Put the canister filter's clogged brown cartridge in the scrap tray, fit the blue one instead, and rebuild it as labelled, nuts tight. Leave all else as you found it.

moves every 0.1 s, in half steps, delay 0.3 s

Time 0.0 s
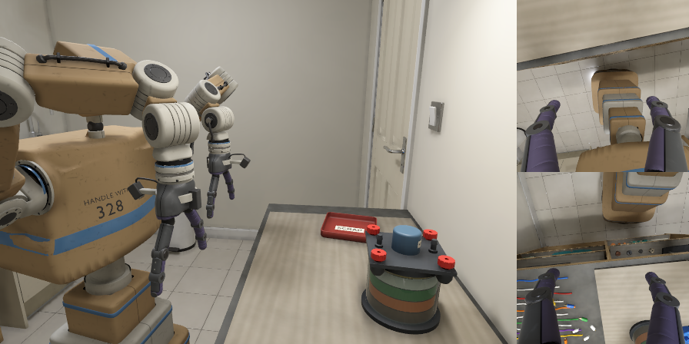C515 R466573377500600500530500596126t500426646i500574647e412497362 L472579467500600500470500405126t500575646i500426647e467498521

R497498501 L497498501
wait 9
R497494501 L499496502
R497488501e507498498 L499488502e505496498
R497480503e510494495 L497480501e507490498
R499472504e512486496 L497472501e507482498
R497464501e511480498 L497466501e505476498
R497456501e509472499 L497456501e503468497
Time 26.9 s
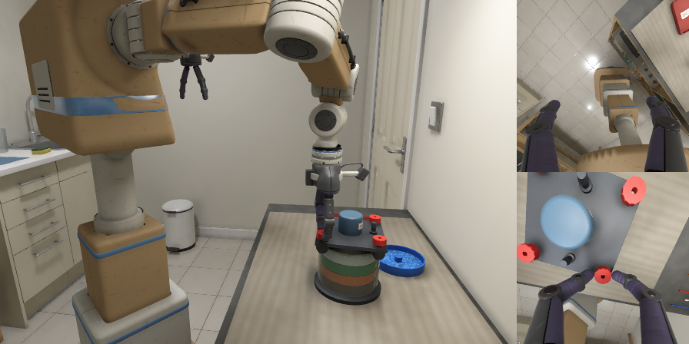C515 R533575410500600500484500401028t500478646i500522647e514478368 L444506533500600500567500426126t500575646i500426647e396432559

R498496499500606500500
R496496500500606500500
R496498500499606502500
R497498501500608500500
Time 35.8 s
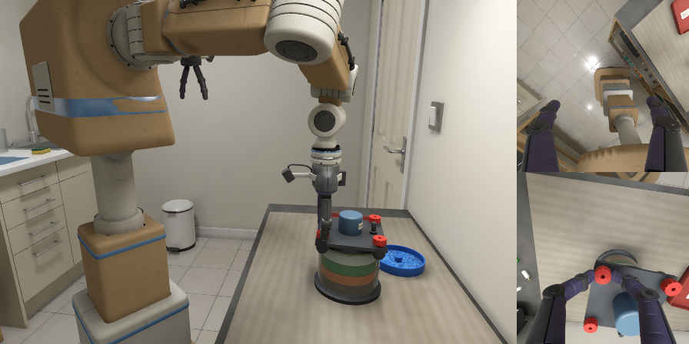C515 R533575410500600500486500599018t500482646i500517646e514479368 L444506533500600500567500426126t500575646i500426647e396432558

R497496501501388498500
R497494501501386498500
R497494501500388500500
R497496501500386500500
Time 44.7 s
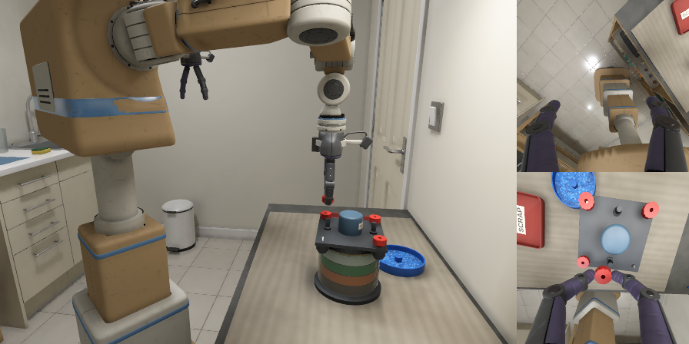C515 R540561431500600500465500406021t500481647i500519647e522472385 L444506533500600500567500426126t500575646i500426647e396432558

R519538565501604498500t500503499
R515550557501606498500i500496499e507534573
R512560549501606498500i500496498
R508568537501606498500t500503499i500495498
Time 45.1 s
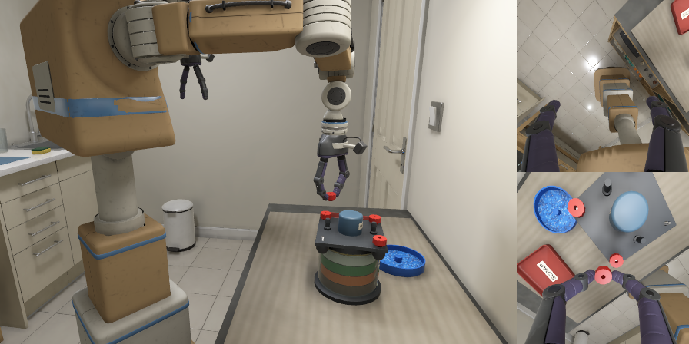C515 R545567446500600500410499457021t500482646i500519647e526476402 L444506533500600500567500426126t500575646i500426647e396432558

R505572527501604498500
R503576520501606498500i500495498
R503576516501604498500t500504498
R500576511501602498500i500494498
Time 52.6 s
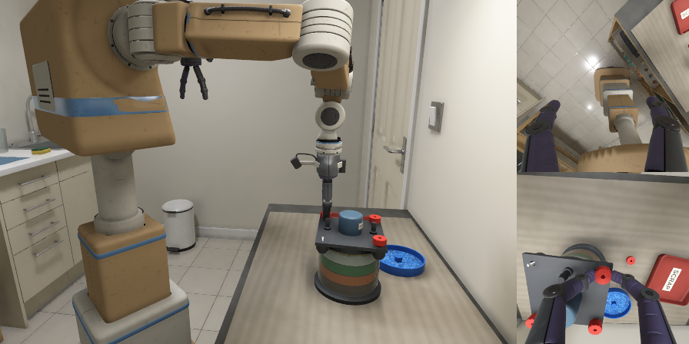C515 R540575437500600500494500600018t500483646i500517646e525479394 L444506533500600500567500426126t500575646i500426647e396432558

R496496499500388500500
R496496500498386499500e501488513
R496494500500388500500
R496494499500388500500
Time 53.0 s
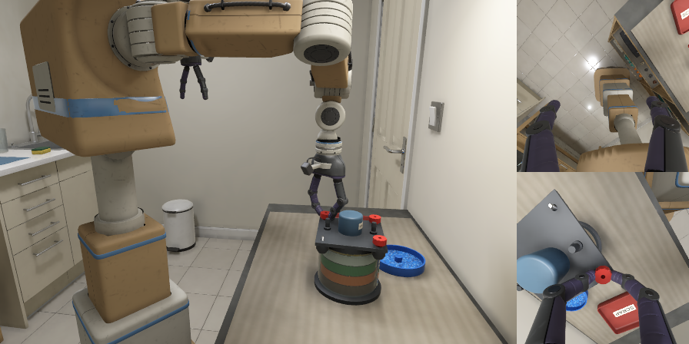C515 R540575437500600500422500562018t500483646i500517646e525477394 L444506533500600500567500426126t500575646i500426647e396432558

R496496499501386498500
R496496499501388498500
R496494499500386500500
R498496499500388500500
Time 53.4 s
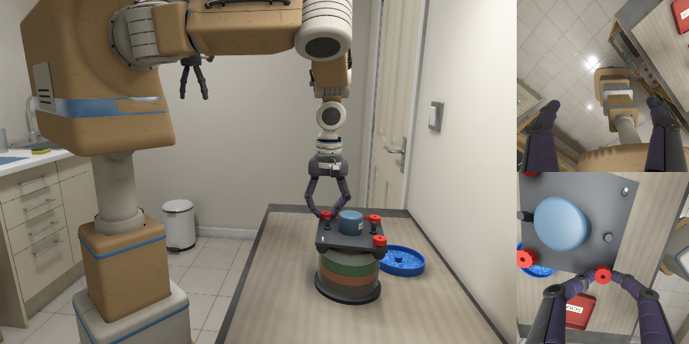C515 R540575437500600500401500484018t500483646i500517646e525475395 L444506533500600500567500426126t500575646i500426647e396432558

R498496499501386498500e501502503
R496494499501388498500
R496496499500388500500
R498496499500386500500e502502505
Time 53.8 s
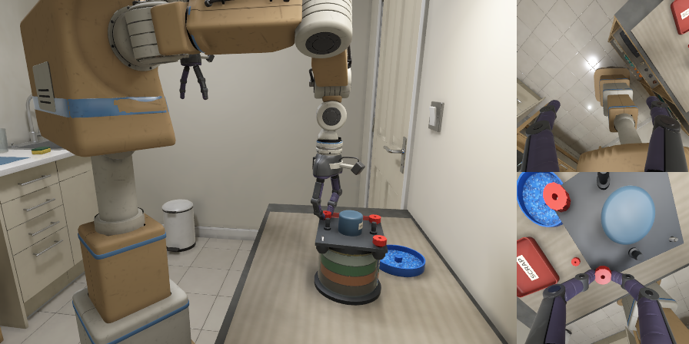C515 R540575437500600501447500415018t500483646i500517646e525474395 L443506533500600500567500426126t500575646i500426647e396432558

R498494499501386498500
R496494499501388498500
R496496499500388500500
R498496499500394500500
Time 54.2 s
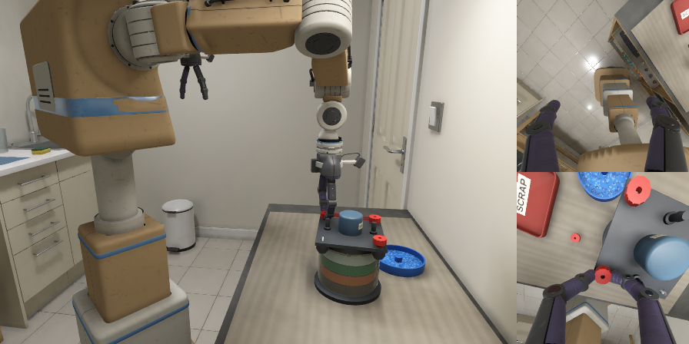C515 R540575437499600500528501404018t500482646i500517646e525474395 L444506533500600500567500426126t500575646i500426647e396432558

R498494499500434500500
R496494499501476498500
hold
hold
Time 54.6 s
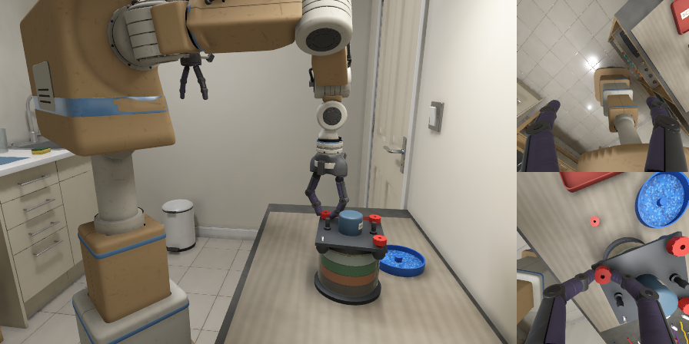C515 R540575437499600500583501444018t500482646i500517646e525473396 L443506533500600500567500426126t500575646i500426647e396432558

R498496499500502500500t500513494i500482492
R497496501500504500500t500505498i500494498
R497494501500514500500t500499500i500501500
R496496499500530500500t500497500i500503500
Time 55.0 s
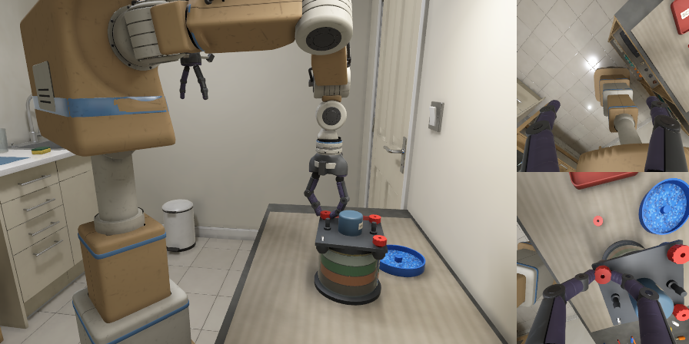C515 R540575437500600500584500445018t500482646i500517646e525473396 L444506533500600500567500426126t500575646i500426647e396432558

R496496499500564500500t500496500i500504500
R497496501500596500500t500497500
R497498501500612500500
R496498500500614500500i500502500
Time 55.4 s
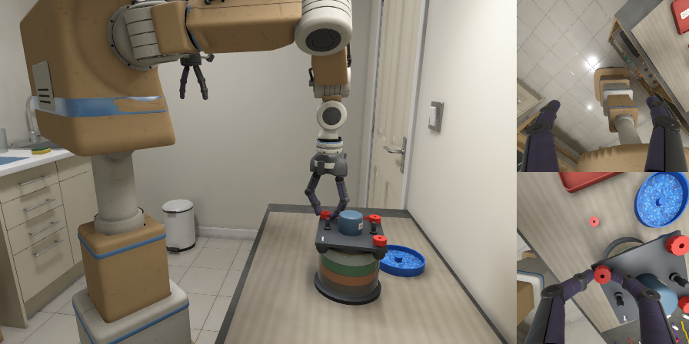C515 R540575437500600501567501426024t500479646i500520646e525473395 L444506533500600500567500426126t500575646i500426647e396432558

R496496500499616502500
R496496500499618502500e502506505
R496498499498616499500
R497498501498614499500
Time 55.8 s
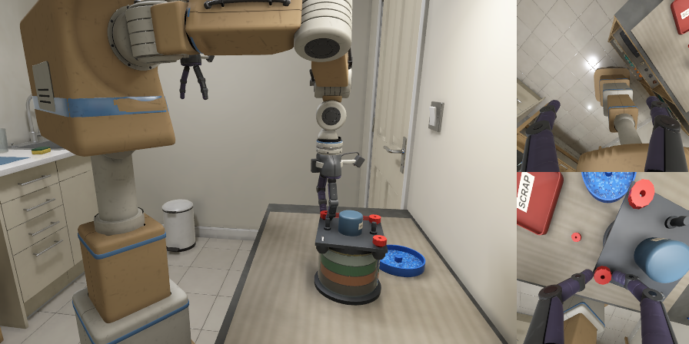C515 R540575437500600501490501401029t500477646i500522647e525476394 L444506533500600500567500426126t500575646i500426647e396432558

R496498500500618500500
R496496499500618500500
R496496499500614500500
R497496501500614500500e499504502
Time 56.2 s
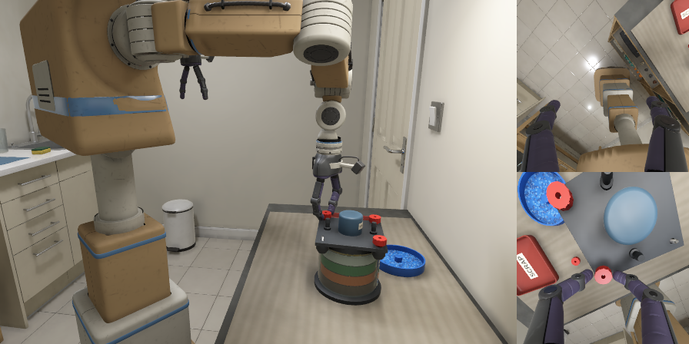C515 R540575437500600500417500443029t500477646i500523647e525478393 L444506533500600500567500426126t500575646i500426647e396432558

R497496501500616500500
R497496501500614500500
R496498499500616500500
R496498500500616500500
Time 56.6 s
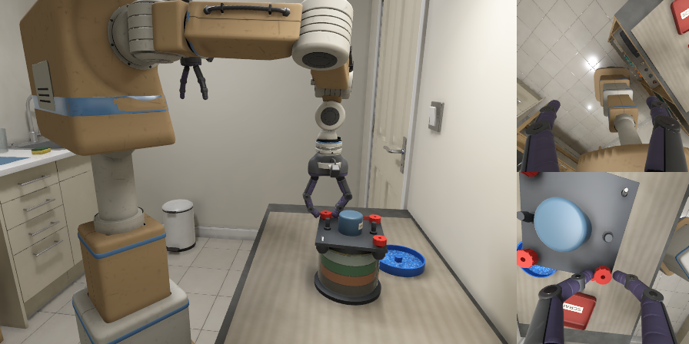C515 R540575437500600500403500525029t500477646i500523647e524480393 L444506533500600500567500426126t500575646i500426647e396432558

R496496500499614502500e502506507
R496496500499614502500
R496496500500616500500
R496496499500614500500
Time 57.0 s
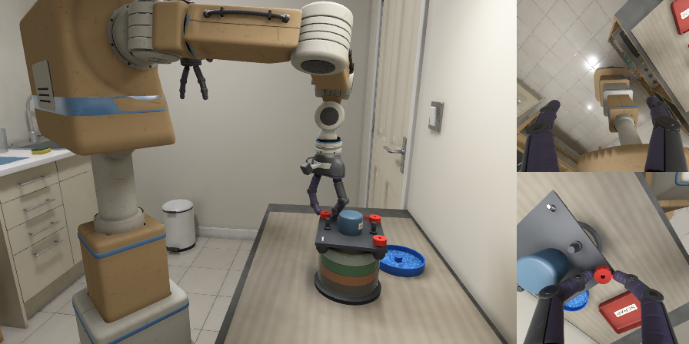C515 R540575437500600500456500590029t500477646i500523647e524482392 L444506533500600500567500426126t500575646i500426647e396432558

R496498499500614500500
R498498499500616500500e500504504
R498496499500618500500
R497496501500610500500t500506500i500495500
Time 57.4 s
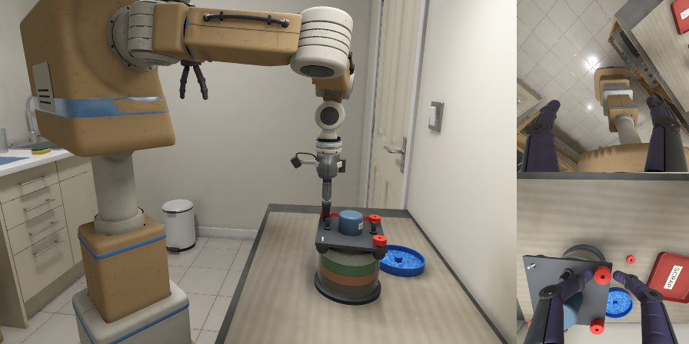C515 R540575437500600500539500592029t500477646i500523647e524484392 L444506533500600500567500426126t500575646i500426647e396432558

R496496500500594500500
R496496500500568500500t500506500i500495500
R496496499500536500500t500500499i500495500
Rt500504498i500495498
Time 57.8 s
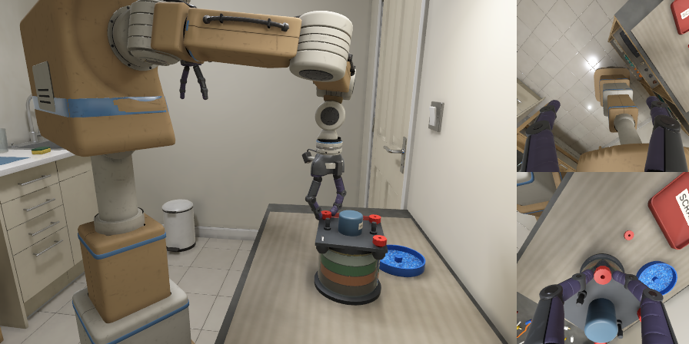C515 R540575437500600500593500536023t500480647i500520647e524486392 L444506533500600500567500426126t500575646i500426647e396432558

R497498501500490500500t500509496i500488495
R496498500500472500500t500515495i500482492
R496496500500438500500i500482493
R498494499500404500500e504486508
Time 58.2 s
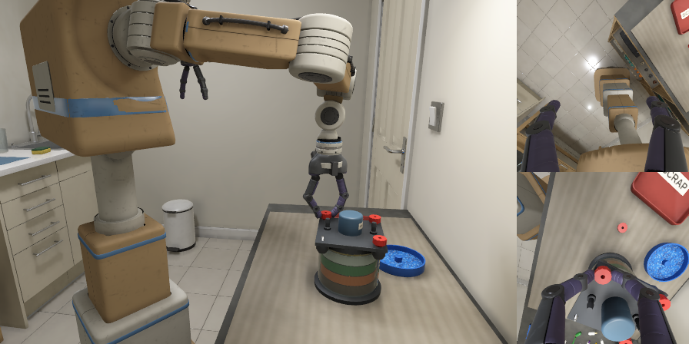C515 R540575437500600500597500524020t500482646i500518646e524486392 L444506533500600500567500426126t500575646i500426647e396432558

R497496501501390498500i500482493
R497496501501386498500
R497496501500386500500
R497496501500388500500
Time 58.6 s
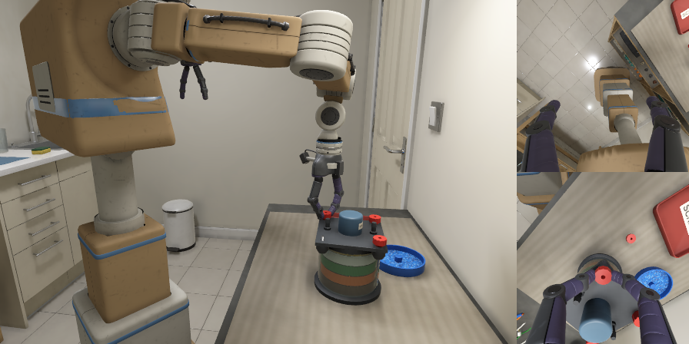C515 R540575437500600500566500575018t500483646i500517646e524484392 L443506533500600500567500426126t500575646i500426647e396432558

R497496501501388498500
R497494501501386498500
R497494501500386500500e502486507
R497496501500386500500
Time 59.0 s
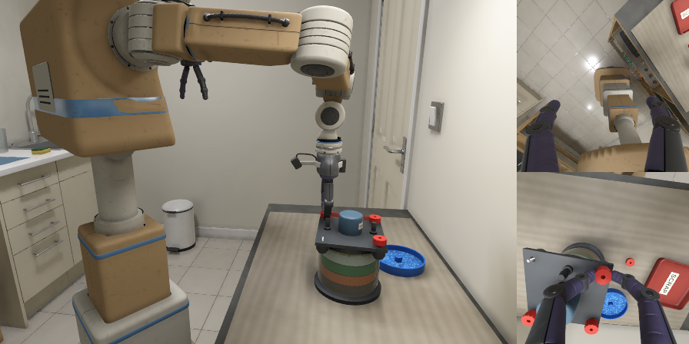C515 R540575437500600500488500599018t500483646i500517646e524483392 L444506533500600500567500426126t500575646i500426647e396432558

R497496501501388498500
R496494500501388498500
R496494500500386500500
R496496500500386500500e502488507
